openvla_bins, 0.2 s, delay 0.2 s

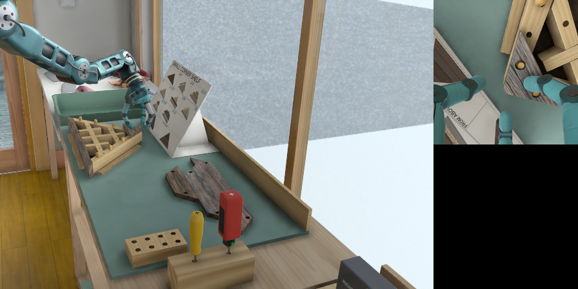R -292 -81 1771, 0 91 42, -81 -24 54, 56, tips 0 -37 152, 31 18 152, -32 18 153. Base. Camera 725, 4 -92 -39

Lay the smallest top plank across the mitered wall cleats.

129 122 124 128 128 128 102 128 128 128 128 128 128 128 128 128 128 128 128
